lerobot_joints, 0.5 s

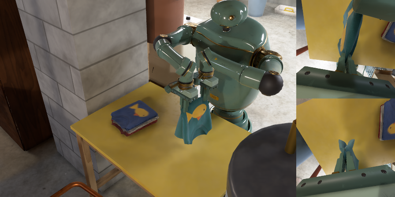R joints 115 -10 -90 62 -117 114 35, 517 105 247, 0 -1 -100, -1 -100 1, 7. L joints 119 35 -90 127 141 -108 125, 387 108 246, -1 0 -100, -2 -100 0, 6. Torso joints 218. Base. Camera 1352 867 1098, -52 -63 -58, -76 65 -3
{"right_j1.pos": 115.1, "right_j2.pos": -10.1, "right_j3.pos": -90.5, "right_j4.pos": 61.8, "right_j5.pos": -117.0, "right_j6.pos": 114.3, "right_j7.pos": 35.2, "right_grip.pos": 7, "left_j1.pos": 119.5, "left_j2.pos": 35.1, "left_j3.pos": -90.0, "left_j4.pos": 126.6, "left_j5.pos": 140.9, "left_j6.pos": -108.5, "left_j7.pos": 125.1, "left_grip.pos": 6, "t1.pos": 217.6, "forward.pos": 0.0, "left.pos": 0.0, "turn_left.pos": 0.0}

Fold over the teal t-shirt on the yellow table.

{"right_j1.pos": 118.3, "right_j2.pos": -7.4, "right_j3.pos": -90.4, "right_j4.pos": 61.5, "right_j5.pos": -115.8, "right_j6.pos": 117.4, "right_j7.pos": 35.1, "right_grip.pos": 4, "left_j1.pos": 122.6, "left_j2.pos": 32.2, "left_j3.pos": -88.7, "left_j4.pos": 121.3, "left_j5.pos": 146.2, "left_j6.pos": -111.2, "left_j7.pos": 120.4, "left_grip.pos": 4, "t1.pos": 217.6, "forward.pos": 0.0, "left.pos": 0.0, "turn_left.pos": 0.0}
